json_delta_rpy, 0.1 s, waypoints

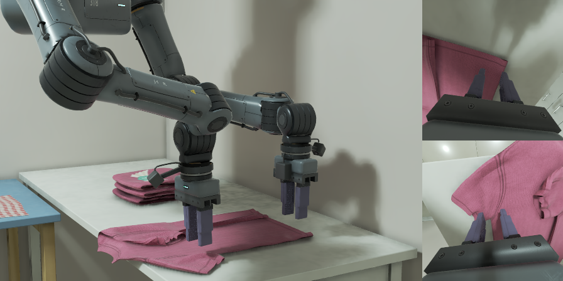R 348 -141 46, 3 2 -100, -79 61 -1, 34. L 504 66 61, 0 0 -100, 80 -60 0, 34. Base. Camera 771 -1364 437, -30 94 -15, 95 31 0

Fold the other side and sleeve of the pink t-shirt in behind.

{"right": {"position": {"x": -2.0, "y": -2.2, "z": -12.2}, "rotation": {"roll": -1.2, "pitch": 1.3, "yaw": -11.1}}, "left": {"position": {"x": 13.4, "y": -0.6, "z": -15.7}, "rotation": {"roll": -0.1, "pitch": -0.2, "yaw": -3.6}}, "base": {"forward": 0.0, "left": -0.1, "turn_left": 0.0}}
